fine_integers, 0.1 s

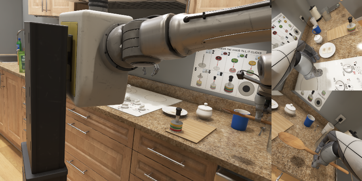R 567 -317 172, 0 0 -100, 94 34 0, 0, tips 18 39 122, 19 61 124, 7 49 68, -11 47 60. L 532 365 207, 0 0 -100, -70 71 0, 32, tips 15 -27 134, 25 -75 135, 7 -75 135, -12 -75 132. Base. Camera -211 -722 424, 51 83 -25, 86 -50 10
56706,-31725,17175,17989,25728,40,0,1783,3904,12154,1930,6062,12356,698,4864,6764,-1071,4665,6020,53186,36492,20736,-11914,29031,7,3169,1467,-2696,13431,2452,-7511,13524,683,-7459,13516,-1159,-7541,13165,0,0,0

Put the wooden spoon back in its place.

56766,-31493,14904,17988,25729,28,0,1584,4524,11879,1993,5515,12077,696,4784,6827,-1069,4668,6014,53206,36479,20729,-11912,29026,25,3188,1438,-2677,13433,2451,-7516,13524,682,-7455,13519,-1161,-7538,13168,0,-6,-4
